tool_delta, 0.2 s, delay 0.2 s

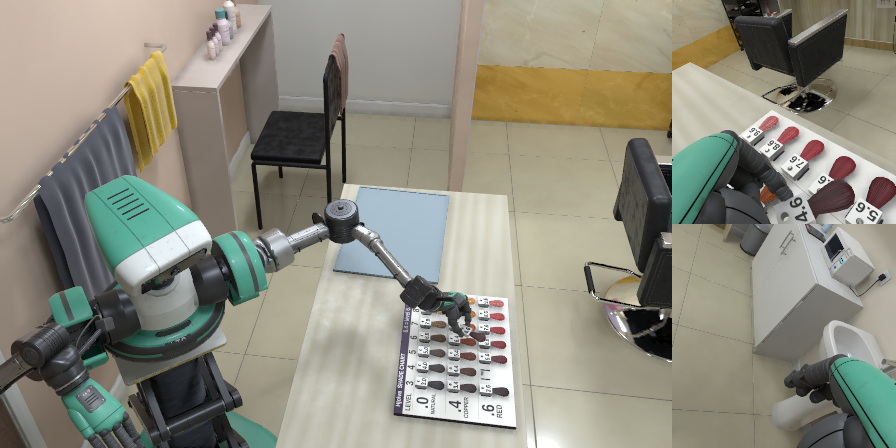R -408 1020 708, 1 100 -1, 80 -1 -60, 96, tips 15 -12 123, 21 106 124, 4 106 125, -13 107 122, -28 104 102. L 306 1266 1203, 34 92 -18, -58 5 -82, 11, tips 16 -28 124, 16 -64 126, 7 -45 63, -10 -43 56, -22 -41 51. Base. Camera 2191, -1 61 79, 100 2 0

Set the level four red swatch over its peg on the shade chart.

R500500500500500500500t500500500 L550535536509499470489t501488497i502512496m500500500r500500500l500500500 B500500500
